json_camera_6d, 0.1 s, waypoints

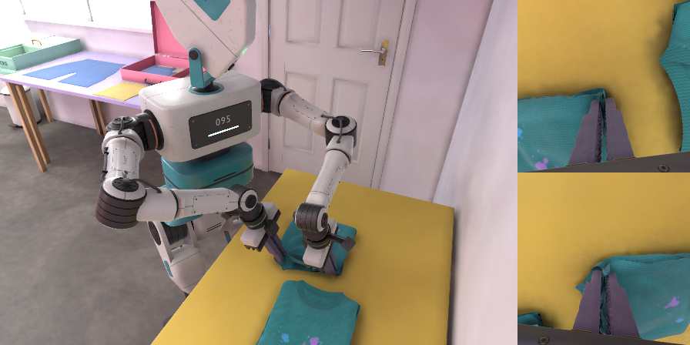R 64 240 1081, 41 68 61, 45 -73 52, 7. L 203 270 1040, 32 64 70, -40 76 -51, 7. Base. Camera 811, -1 -84 -54
{"right": {"position": [0.064, 0.240, 1.081], "rotation": [-0.794, -0.062, 0.604, 0.451, -0.727, 0.517], "gripper": 0.007}, "left": {"position": [0.203, 0.270, 1.040], "rotation": [0.857, 0.120, -0.501, -0.404, 0.759, -0.510], "gripper": 0.007}, "base": [0.000, 0.000, 0.000]}

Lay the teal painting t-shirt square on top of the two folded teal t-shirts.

{"right": {"position": [0.063, 0.239, 1.080], "rotation": [-0.790, -0.075, 0.608, 0.468, -0.714, 0.521], "gripper": 0.023}, "left": {"position": [0.203, 0.271, 1.041], "rotation": [0.858, 0.119, -0.500, -0.404, 0.758, -0.512], "gripper": 0.006}, "base": [0.000, 0.000, 0.000]}
